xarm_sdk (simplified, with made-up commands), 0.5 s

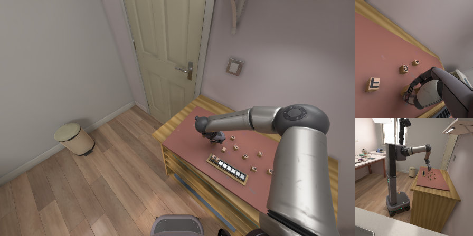R 485 -204 904, 0 0 -100, 13 -99 0, 8, tips 13 24 104, 13 53 105, 6 37 55, -8 34 50. Base. Head 0 48. Camera 130 -2 1489, 67 0 -74, 0 -100 0
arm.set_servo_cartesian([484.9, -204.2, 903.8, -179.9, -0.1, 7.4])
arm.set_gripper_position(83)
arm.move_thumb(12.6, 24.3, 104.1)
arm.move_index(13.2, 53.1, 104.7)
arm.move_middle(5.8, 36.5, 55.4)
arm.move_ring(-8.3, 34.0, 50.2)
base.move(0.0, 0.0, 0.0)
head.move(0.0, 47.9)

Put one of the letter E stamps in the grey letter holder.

arm.set_servo_cartesian([455.5, -207.5, 943.6, -177.6, 2.5, -25.6])
arm.set_gripper_position(0)
arm.move_thumb(13.0, 29.4, 103.2)
arm.move_index(13.8, 48.1, 104.0)
arm.move_middle(5.7, 37.0, 54.9)
arm.move_ring(-8.3, 35.5, 48.3)
base.move(0.0, 0.2, 0.0)
